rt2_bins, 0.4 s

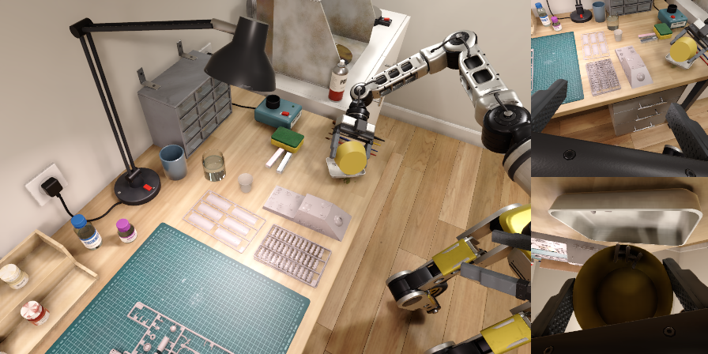R 322 -404 65, 45 75 -49, -89 32 -33, 92. L 349 55 321, 43 -75 -50, -90 -38 -21, 110. Camera 765 215 819, -19 -62 -76, -96 28 1

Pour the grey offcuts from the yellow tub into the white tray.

0 128 127 129 145 123 127 52 128 128 128 128 128 128 0
